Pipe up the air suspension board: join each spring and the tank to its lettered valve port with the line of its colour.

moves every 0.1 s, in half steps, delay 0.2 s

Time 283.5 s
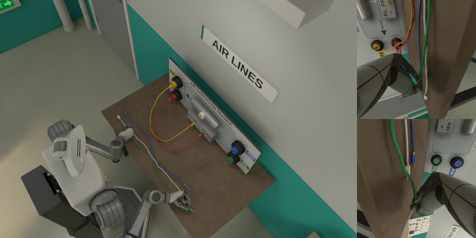C560 R518913340564554445565500576003t516536636i517561637m507549567r489547560e428896275 L414913467459554574413499452002t516463634i519437635m507451567r489453560e331891442

Rt504530488 Lt503477491
R500498503500498500500t504529489i505473489 L505494496500504500500t503479492i504520492
R502492512501492502500t504527490i505474490 L515484493498508501500t503480493i504519493
R506484523501484504500t504527490i505475490 L530466489496516501500t503480493i503518493
R512478534501476507500t503526490 L547448485493526501500t503481494
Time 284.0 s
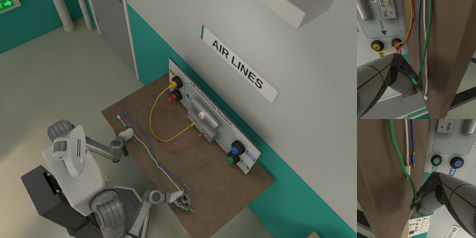C560 R518913341565554446564500577002t516537636i517561637m507549567r489547560e429896274 L415912467460554574412499453002t516463634i519438635m507451567r489453560e331891443

R519476539500470510500t503526491i504476491 L560438482490532500500t503479493i501520492
R524476542500468510500t504530488i505472488r500499501 L567432484490534500500t503475490i503523490e551492541
R530478543500468510500t504533486i506468485 L571434489490534500500t504471488i504526488e558488546
R533480543502466509500t505536484i505464483 L573436492490534500500t505468485i504529485e562484545
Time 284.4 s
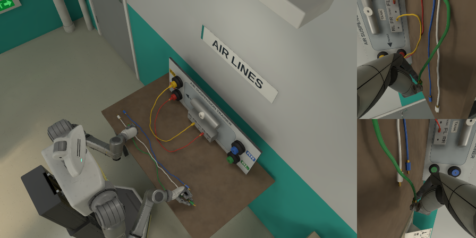C560 R522908351571559461545504589002t516537636i519561637m507549567r489547560e440895273 L429899463477559578403496475003t516463634i519438635m507451567r489453560e340890450

R535480543502466509500t506540481i506462480 L575438493490534500500t506465483i502532482
R537482542502466512500t506543478i508459477 L576442495490534500500t506462481i505535480
R538484541502466512500t507544477i509457475 L578446498491536502500t504470484i506527484
R540484540502466512500t507544478i509457476 L582448500490536500500t504470484
